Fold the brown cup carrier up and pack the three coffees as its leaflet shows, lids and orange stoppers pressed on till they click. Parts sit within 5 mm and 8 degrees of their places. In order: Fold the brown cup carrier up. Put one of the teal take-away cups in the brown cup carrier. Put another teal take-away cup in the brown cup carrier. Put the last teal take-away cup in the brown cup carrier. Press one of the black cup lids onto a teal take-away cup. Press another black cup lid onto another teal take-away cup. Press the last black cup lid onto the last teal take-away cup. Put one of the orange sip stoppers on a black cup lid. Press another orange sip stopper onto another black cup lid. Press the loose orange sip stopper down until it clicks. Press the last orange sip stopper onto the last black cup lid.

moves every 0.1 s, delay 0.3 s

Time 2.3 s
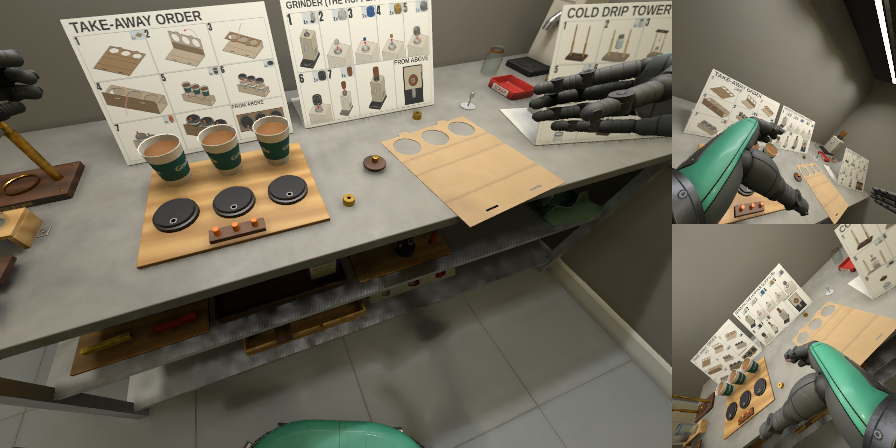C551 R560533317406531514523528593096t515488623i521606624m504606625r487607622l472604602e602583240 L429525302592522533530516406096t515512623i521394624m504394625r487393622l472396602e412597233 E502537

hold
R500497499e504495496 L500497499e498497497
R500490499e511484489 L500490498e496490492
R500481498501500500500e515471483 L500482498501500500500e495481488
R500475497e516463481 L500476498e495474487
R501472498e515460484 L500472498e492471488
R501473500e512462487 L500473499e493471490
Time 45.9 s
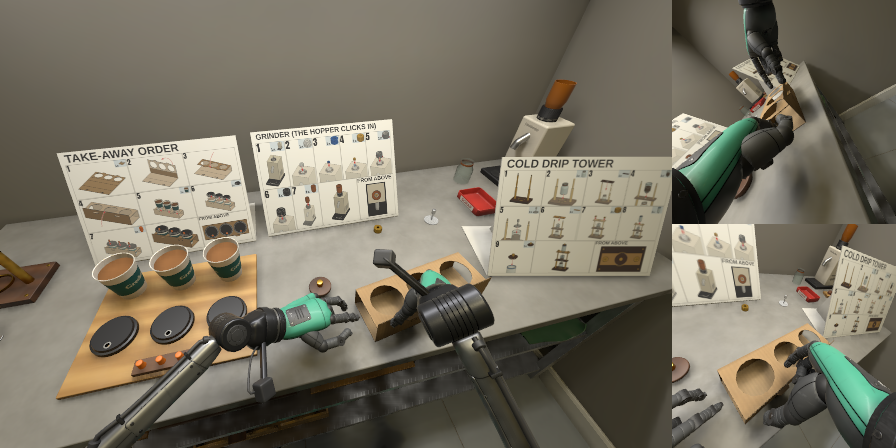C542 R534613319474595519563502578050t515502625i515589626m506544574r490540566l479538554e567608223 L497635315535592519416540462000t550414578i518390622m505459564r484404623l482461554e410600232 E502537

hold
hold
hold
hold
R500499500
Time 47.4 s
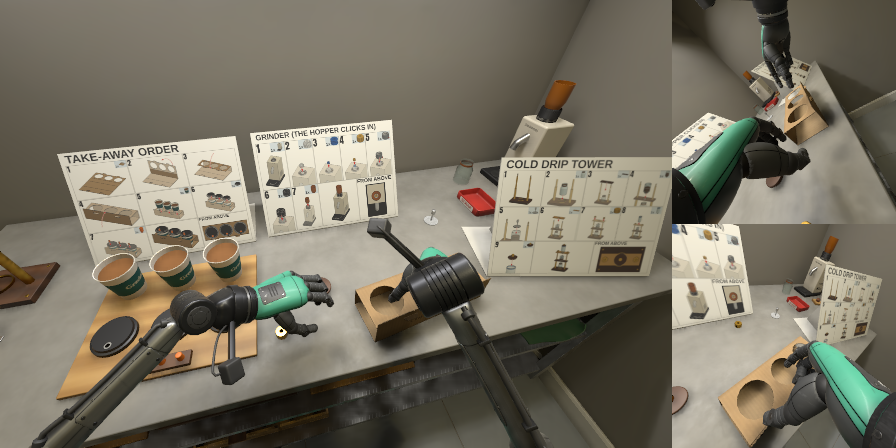C542 R534605327478594527571497570050t515501625i515589626m506544574r490540566l479538554e567607234 L486619319534591523419540457044t534474624i521409625m504420624r488410622l473431611e403596231 E502537

R497499536504507500500e499487531 L455468514502489501500t499504499
R499499521502504500500e502491520 L453469513502489502500
L453469512503489502500
R500500500 L453470511503488501500
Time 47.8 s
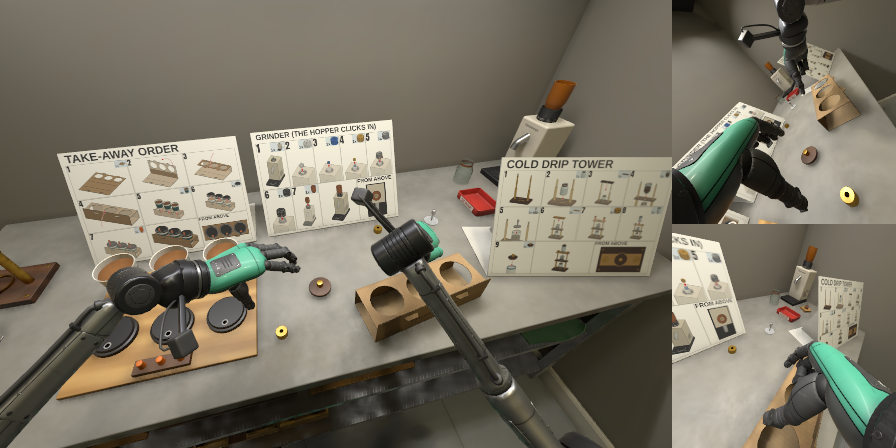C542 R533604346485591538581489557050t515501625i515589626m506544574r490540566l479538554e566603251 L467606325529591531426542447096t515509624i521397625m504396625r488395622l472399604e395590228 E502537

L452471510502488501500
L451472509502488502500
L451472508502487502500e497496495
L450474505502487502500e500499493
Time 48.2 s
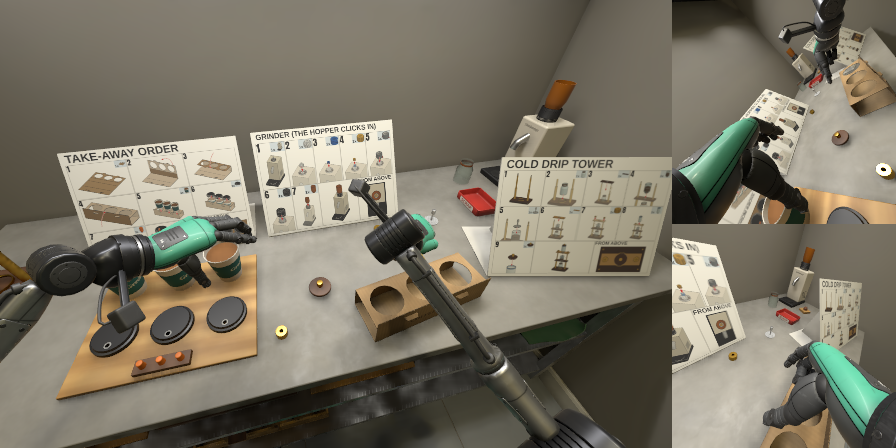C542 R532604350486591539583489555050t515501625i515589626m506544574r490540566l479538554e567600256 L447593331522590538435543437096t515510624i521396625m504396625r488395622l472398604e390585225 E502537

L449477501502487502500
L448483493502486502500
L448491486501485502500
L455500483501487502500
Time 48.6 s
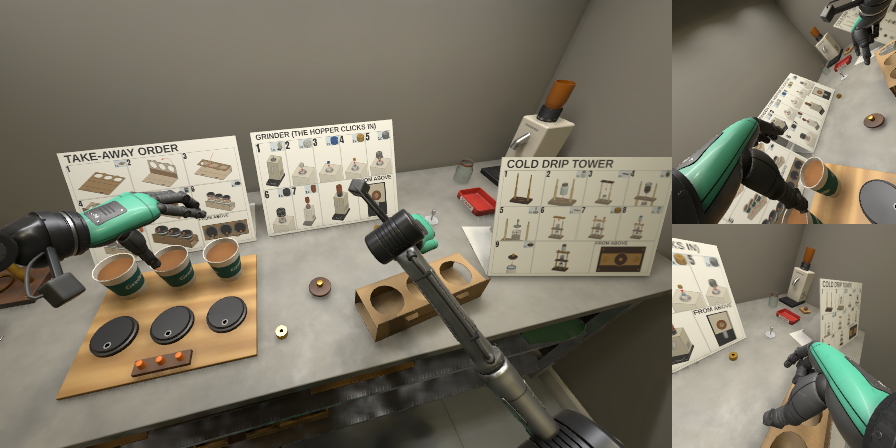C542 R532604349486591539583489555050t515501625i515589626m506544574r490540566l479538554e567600256 L426582334512589544446543428096t515510624i521396625m504396625r488395622l472398604e388583222 E502537

L465507484500490502500
L480508490500494501500
hold
hold
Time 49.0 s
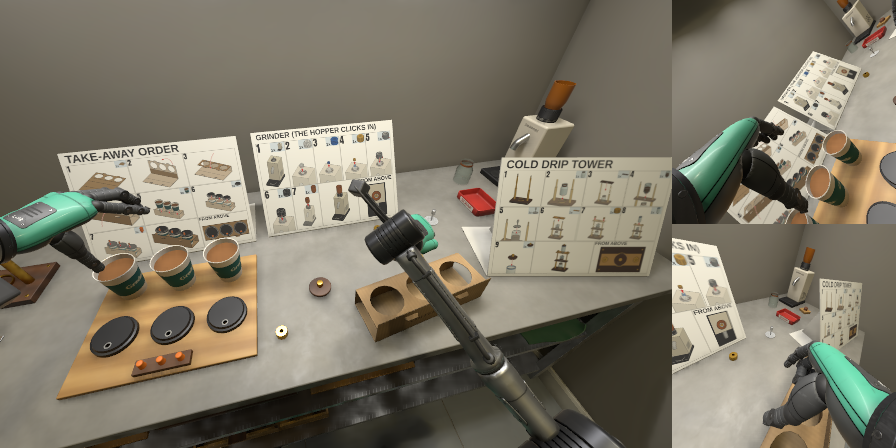C542 R532604350486591539583489555050t515501625i515589626m506544574r490540566l479538554e567600256 L406579329502588547460544420096t515510624i521396625m504396625r488395622l472398604e391584214 E502537

hold
hold
B499504502
B497511506
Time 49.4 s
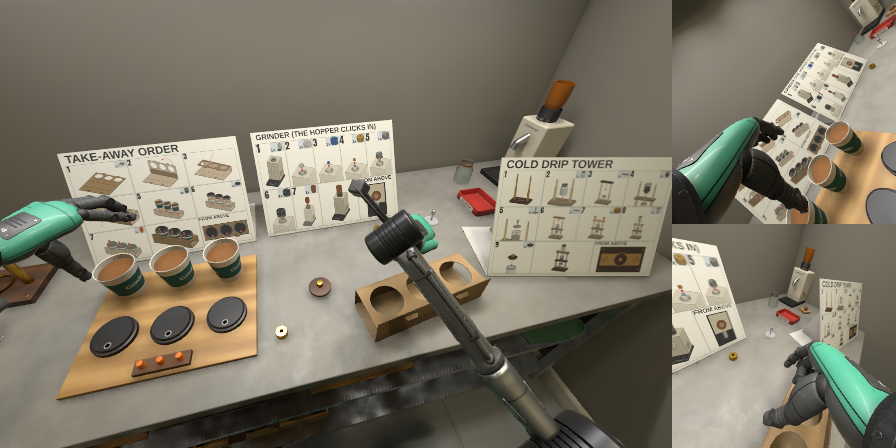C542 R532604349486591539583489555050t515501625i515589626m506544574r490540566l479538554e567600256 L403581327500588547463544418096t515510624i521396625m504396625r488395622l472398604e394586211 E502537

B495519511
B494525516
B492532520
B490538523
B489543526
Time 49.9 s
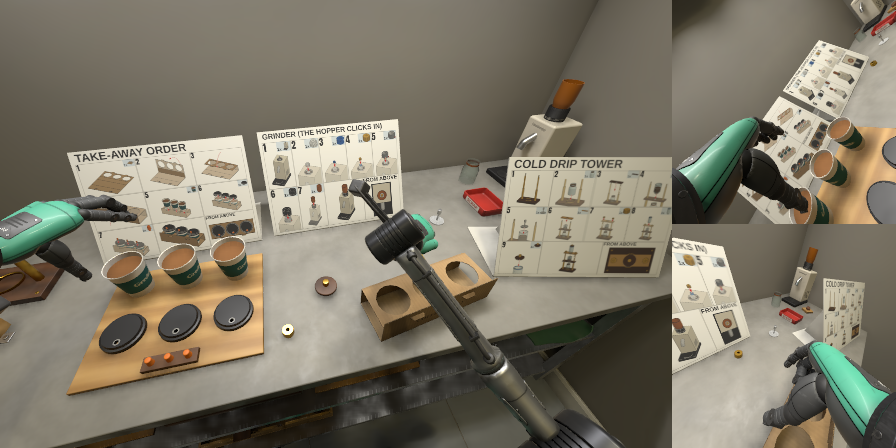C542 R532604349486591539583489555050t515501625i515589626m506544574r490540566l479538554e566600256 L403581327500588547462543418096t515510624i521396625m504396625r488395622l472398604e392586210 E502537

B488546528
B487548530
B487549530
B487548530
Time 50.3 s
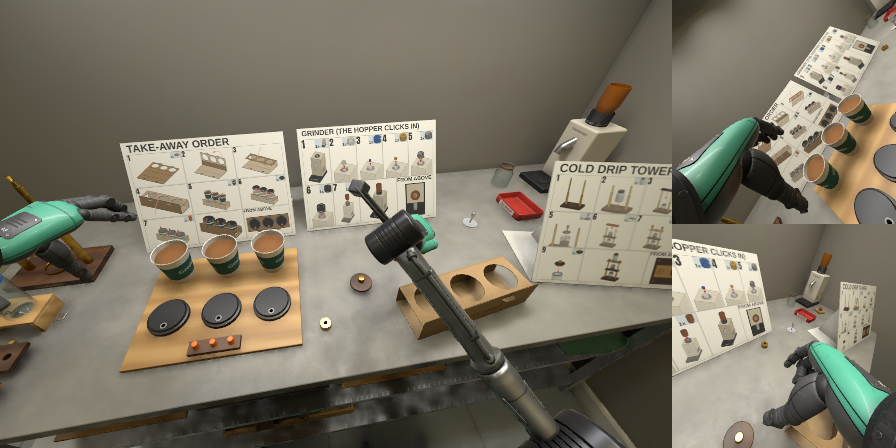C542 R532604349486591539583489555050t515501625i515589626m506544574r490540566l479538554e566600256 L403581327500588547462544418096t515510624i521396625m504396625r488395622l472398604e393586211 E502537

B487546528
B488543526
B490539524
B492533521
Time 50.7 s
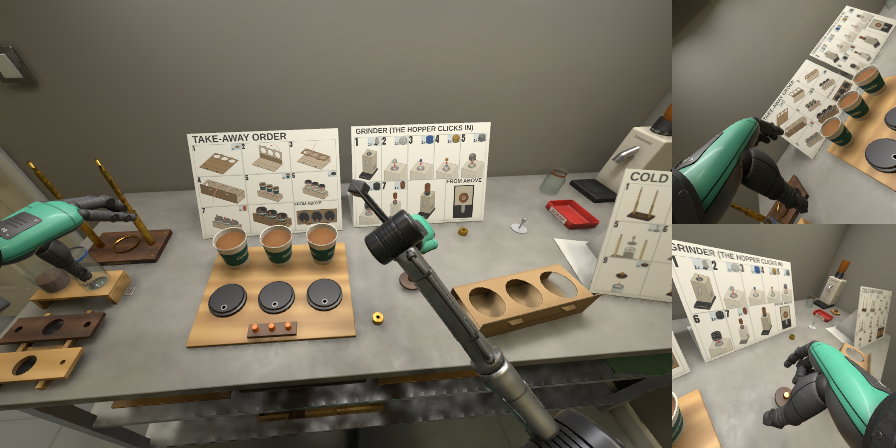C542 R532604349486591539583489555050t515501625i515589626m506544574r490540566l479538554e567600256 L403581327500588547463544418096t515510624i521396625m504396625r488395622l472398604e394586211 E502537

B493527516
B495520511
B497511507
hold
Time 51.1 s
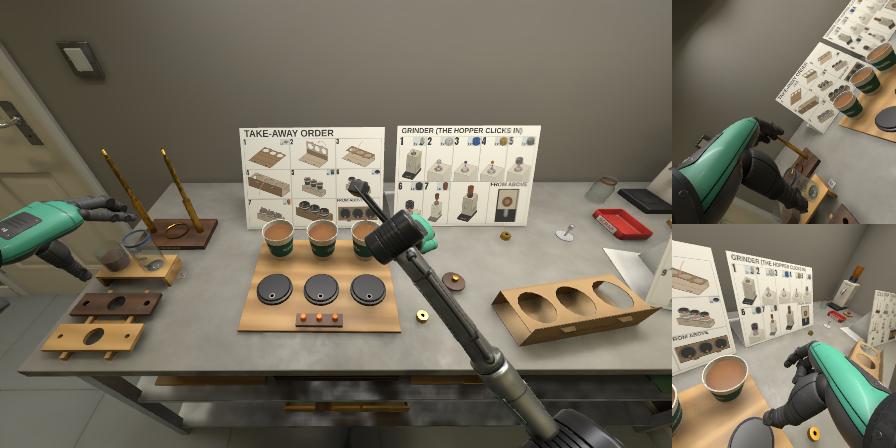C542 R533604350486591539583489555050t515501625i515589626m506544574r490540566l479538554e568600257 L403581327500588547463544418096t515510624i521396625m504396625r488395622l472398604e394586211 E502537

hold
hold
hold
hold
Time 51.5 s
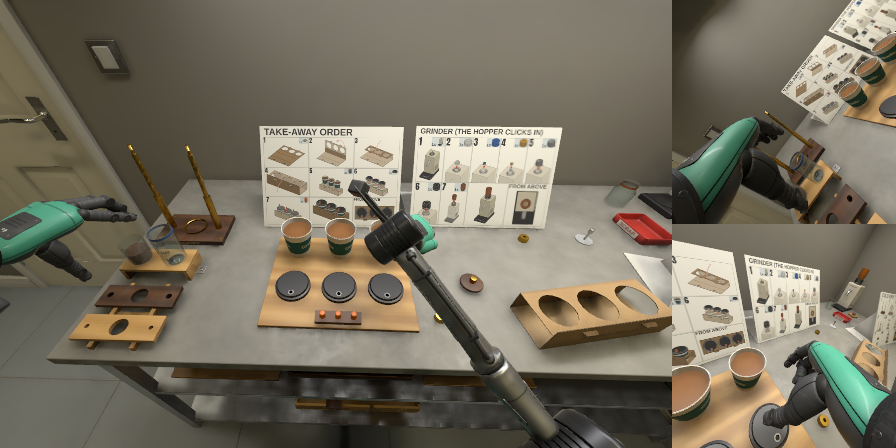C542 R533604350487591539583489555050t515501625i515589626m506544574r490540566l479538554e568600257 L403581327500588547463544418096t515510624i521396625m504396625r488395622l472398604e395586211 E502537

hold
hold
hold
E494500
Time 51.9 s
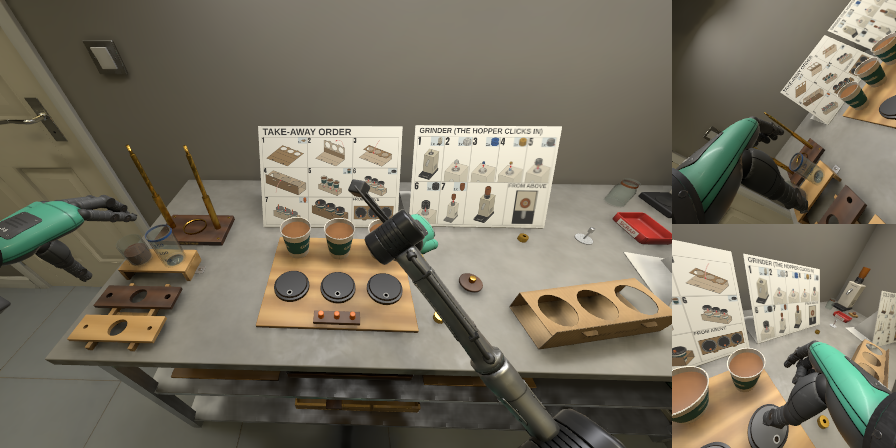C542 R532604350486591539583489555050t515501625i515589626m506544574r490540566l479538554e567600256 L403581327500588547463544418096t515510624i521396625m504396625r488395622l472398604e394586211 E502537

E474498
E443496
E414495
E402494
